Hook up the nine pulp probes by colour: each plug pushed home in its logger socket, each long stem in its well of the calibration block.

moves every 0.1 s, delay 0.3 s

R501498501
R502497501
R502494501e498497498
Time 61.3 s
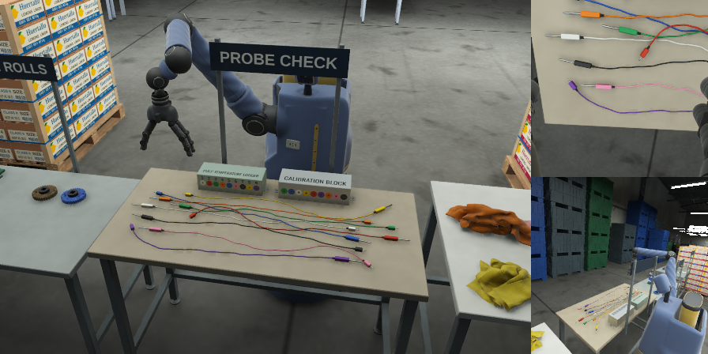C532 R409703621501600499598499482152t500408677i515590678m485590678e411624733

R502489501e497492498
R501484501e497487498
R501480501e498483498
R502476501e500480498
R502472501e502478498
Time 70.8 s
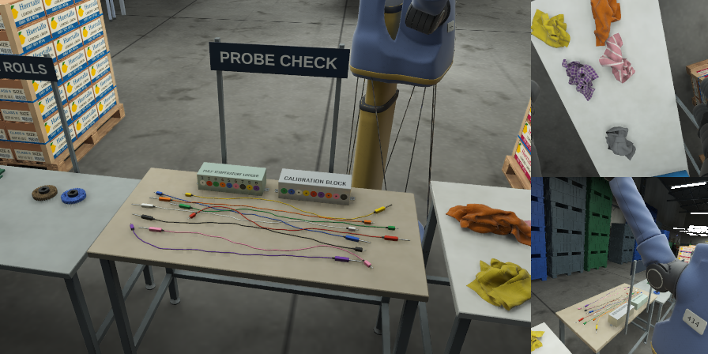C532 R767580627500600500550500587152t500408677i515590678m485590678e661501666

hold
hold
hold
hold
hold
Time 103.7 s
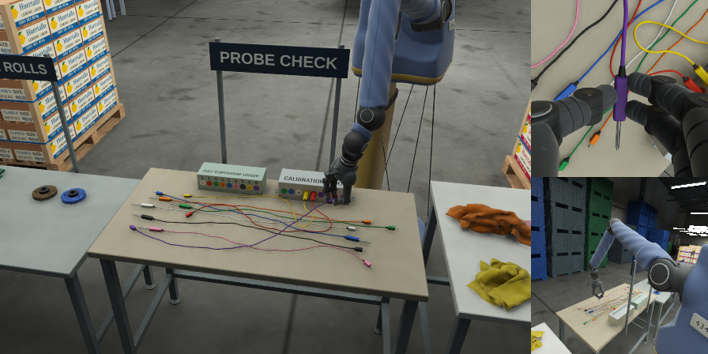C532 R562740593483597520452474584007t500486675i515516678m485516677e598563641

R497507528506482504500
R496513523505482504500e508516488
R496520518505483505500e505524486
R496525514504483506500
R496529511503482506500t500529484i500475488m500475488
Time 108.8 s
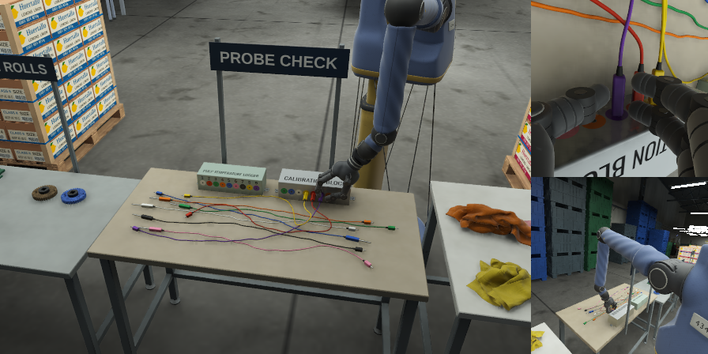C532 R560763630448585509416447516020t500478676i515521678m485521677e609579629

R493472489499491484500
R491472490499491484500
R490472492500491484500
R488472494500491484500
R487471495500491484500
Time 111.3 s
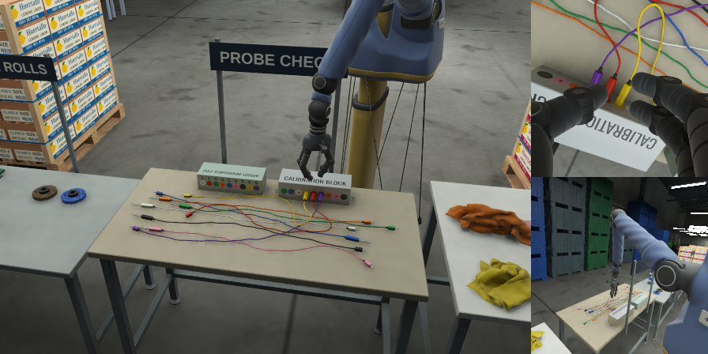C532 R546734623500600500402500481021t500477676i515521678m485521678e598550649

B462501513
B459501514
B456501515
B454501515
B452501516
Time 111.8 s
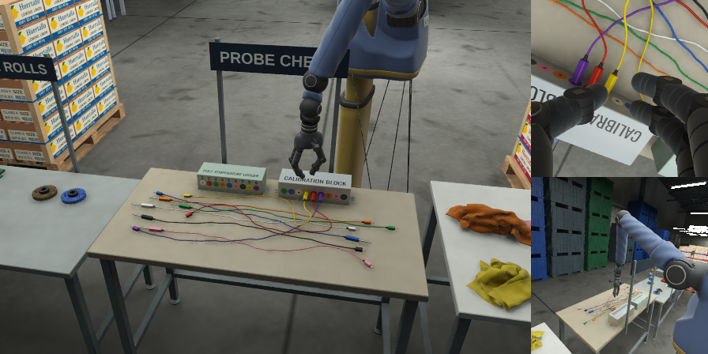C532 R537734626500600500403500476021t500477676i515521678m485521678e588550655

B449501517
B447501518
B445501519
B443501520
B441501520
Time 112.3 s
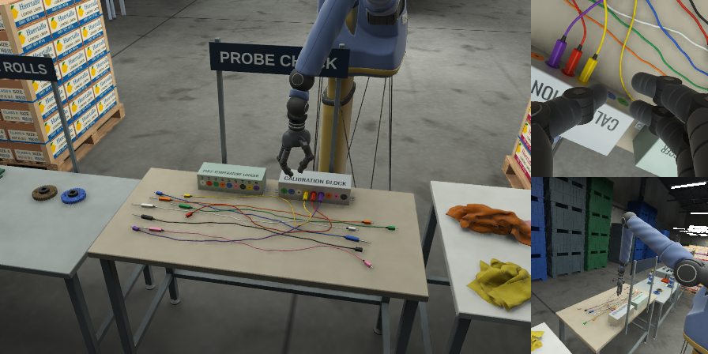C532 R526734630500600500405500470021t500477676i515521678m485521678e574550662

B440501520
B438500521
B437500522
B435501522
B434501522
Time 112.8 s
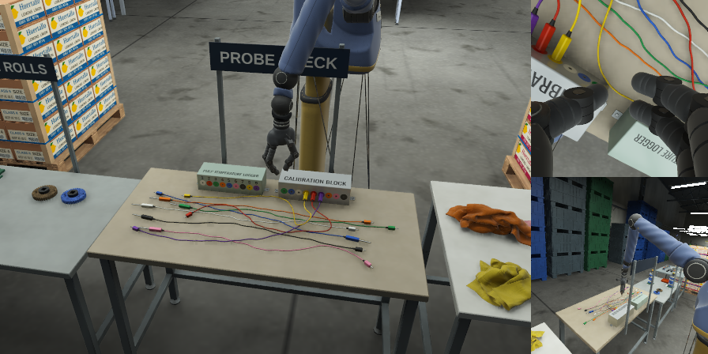C532 R511734634500600500407500463021t500477676i515521678m485521678e558550669

B434501523
B433501523
B432501523
B432501523
B431501523
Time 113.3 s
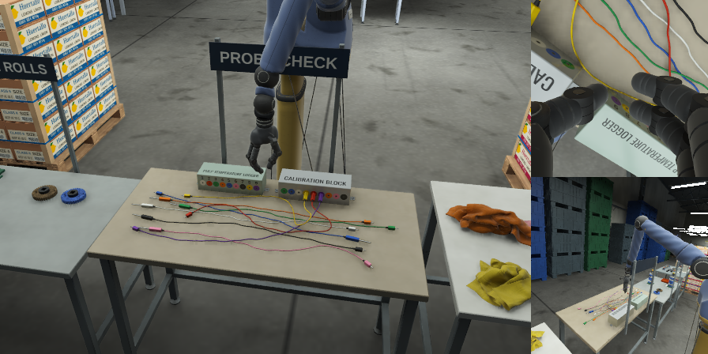C532 R495734636500600500411500455021t500477676i515521678m485521678e538550676

B431501523
B431501524
B431501524
B431501523
B432501523
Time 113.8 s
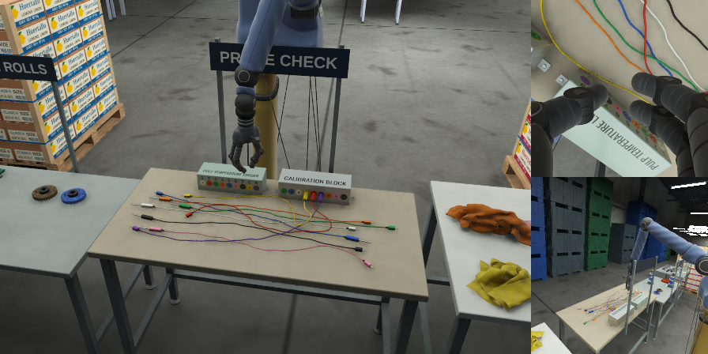C532 R478734638500600500415500447021t500477676i515521678m485521678e518550681

B432501523
B433501523
B434501522
B435501522
B436501522
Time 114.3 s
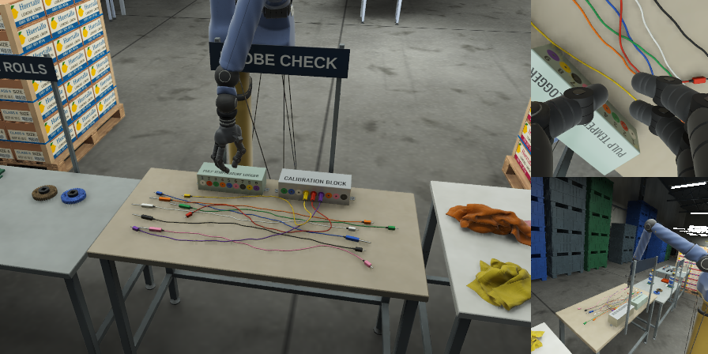C532 R461734638500600500420500440021t500477676i515521678m485521678e497550684

B438501521
B439501521
B441501520
B442501520
B444501519
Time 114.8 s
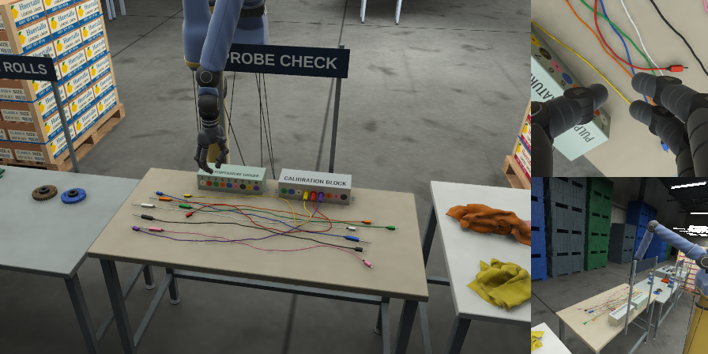C532 R446734636500600500425500434021t500477676i515521678m485521678e477550686

B446501518
B449501517
B451500517
B453500516
B455501515
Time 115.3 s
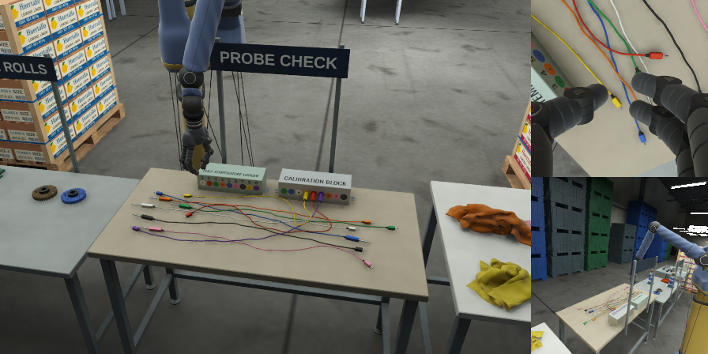C532 R432734634500600500430500428021t500477676i515521678m485521678e460550685

B458501515
B460501514
B463501512
B466501511
B469501511
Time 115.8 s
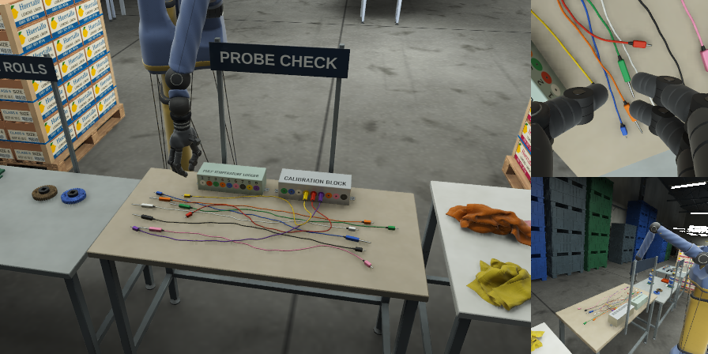C532 R422734631500600500434500425021t500477676i515521678m485521678e447550684

B472501510
B475500508
B478500507
B482501507
B485501506
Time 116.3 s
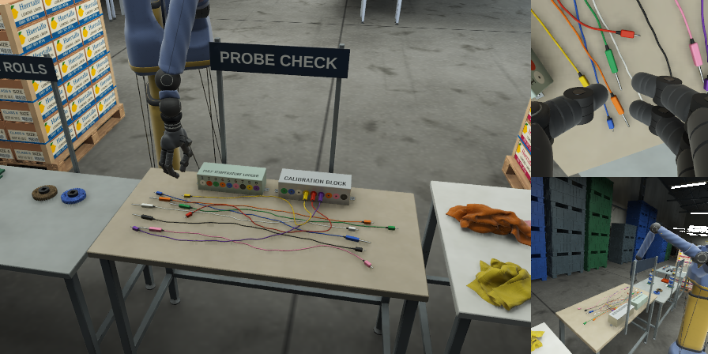C532 R414734629501600500437500422021t500477676i515521678m485521678e437550683

B488500504
B491500503
B494500502
hold
hold
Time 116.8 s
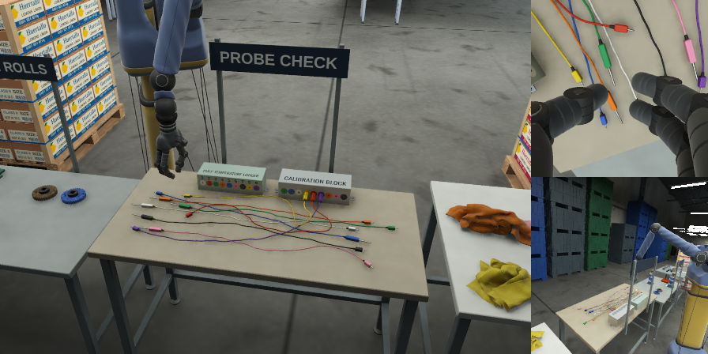C532 R411734628501600500439500421021t500477676i515521678m485521678e433550683

hold
R494509509500495500500
R485521516500489500500
R478532522500484500500
R475536525500482500500
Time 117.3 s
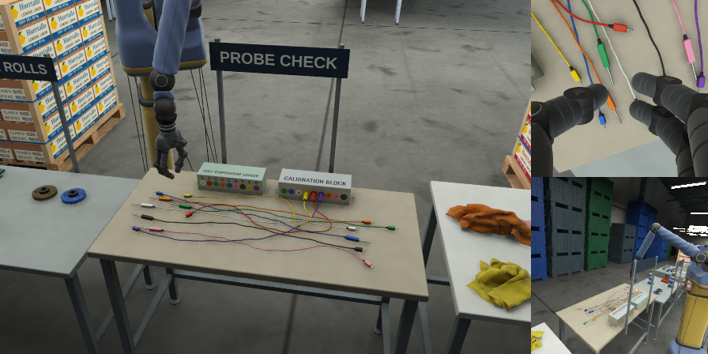C532 R410735629500600500441500419021t500477676i515521678m485521678e433551682

R474538527500481500500
R474537526500481501500
R479531523500484501500
R484522518500488500500
R491511511
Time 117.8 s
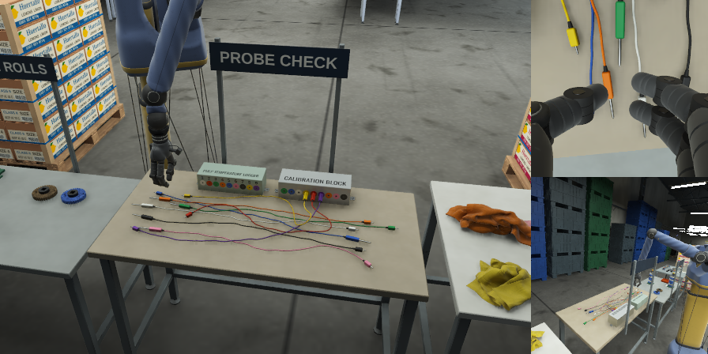C532 R397755642500600500471500404021t500477676i515521678m485521678e437570675

R497503504499498500500
R500499501
R500498501
R501500501
R505512500
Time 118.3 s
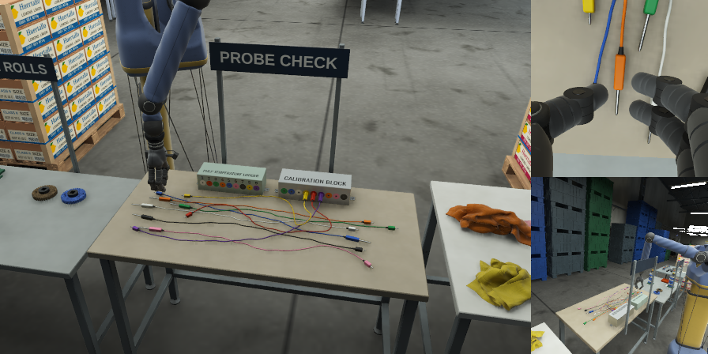C532 R393762647500600500482500402021t500477676i515521678m485521678e438577672

R508523500
R507525500e498526493
R504521500
R501517501500501500500
R500515501
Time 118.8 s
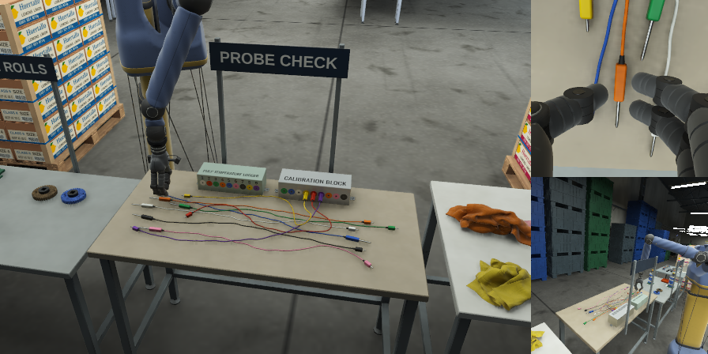C532 R395770646500600500482500402021t500477676i515521678m485521678e438584671

R500508501
hold
hold
Rt500500501
Rt500499501i500501500
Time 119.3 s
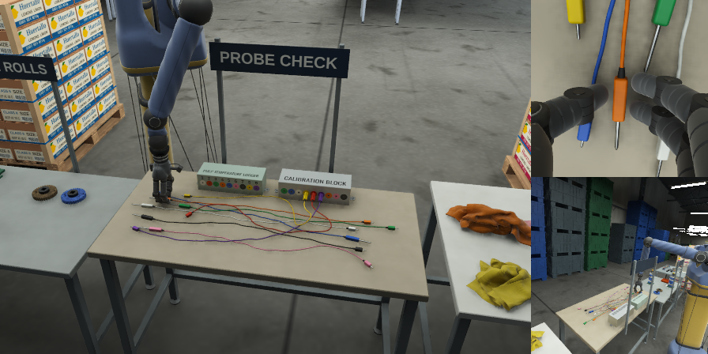C532 R396777646500600500481500402021t500478676i515521678m485521678e438590669

R500501501
R499503501
hold
R500503500
Rt500498501
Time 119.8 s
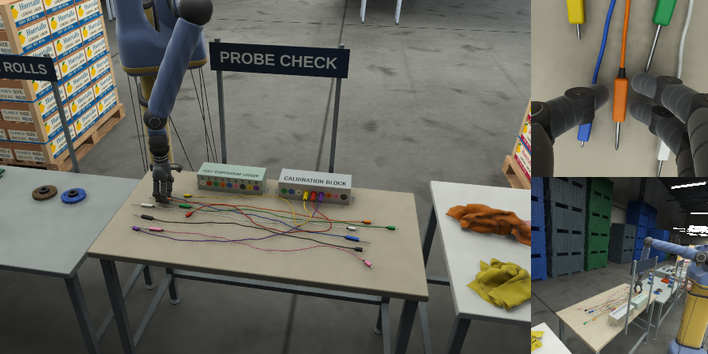C532 R396777646500600500481500402020t500478676i515521678m485521678e438590669

hold
Rt500503501i500497500m500496500
R500501501t500504500i500496500m500495500
R500499501
Rt500505500i500496500m500495500
Rt500505500i500496500m500495500
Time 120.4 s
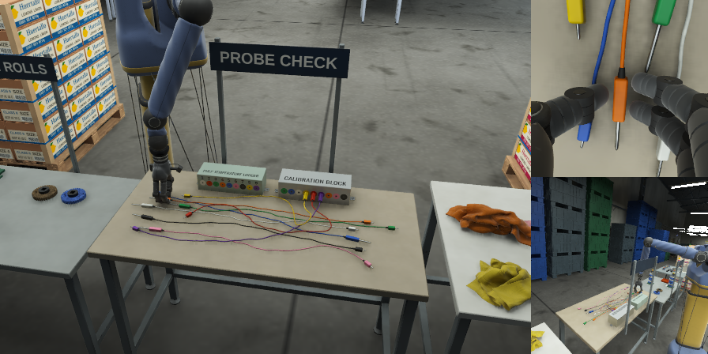C532 R396777646500600501481501402019t500478677i515520678m485520678e438590669

Ri500496500m500495500
Rt500506498i500496499m500495499
Rt500519492i500486495m500485494
Rt500530484i500477489m500476488
Rt500533482i500474488m500473487
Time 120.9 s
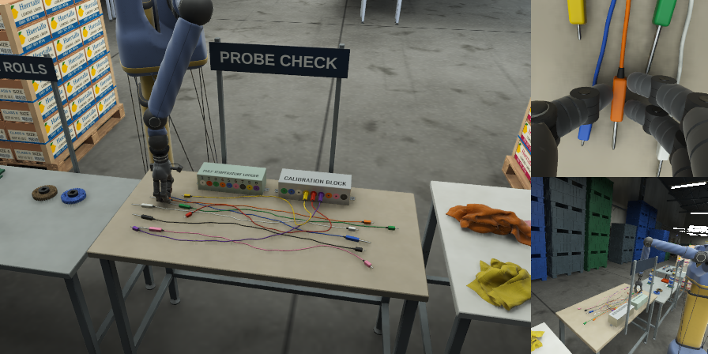C532 R396777646500600501481501402011t500482677i515516678m485515679e438590669

Rm500474487
R499497501
R500487499
R501474495500503500500
R505464485500509500500
